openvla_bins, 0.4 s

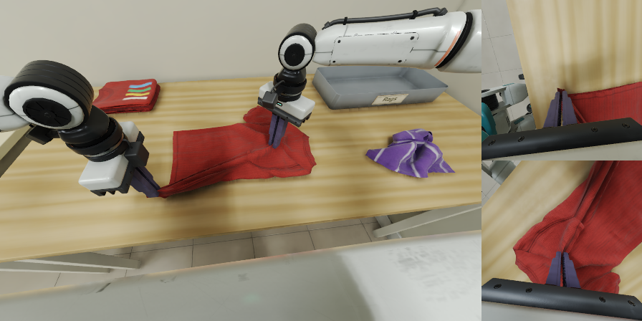R 105 -57 512, 0 58 81, -71 -57 41, 6. L -218 74 405, 1 58 81, -12 -81 58, 5. Base. Head -7 54. Camera 427, 0 -58 -81

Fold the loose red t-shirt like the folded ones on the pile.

134 125 135 130 134 136 14 126 121 141 128 128 128 13 128 128 128 128 128
